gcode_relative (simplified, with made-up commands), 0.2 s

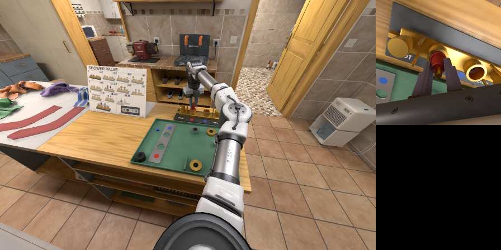R 896 153 956, 2 0 -100, 61 -80 1, 21. Base. Camera 251 21 1381, 72 19 -67, 25 -97 0

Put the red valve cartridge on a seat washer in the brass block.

G91 G1 X-0.1 Y0.8 Z-0.7 A0.0 B0.0 C0.0 S35.6
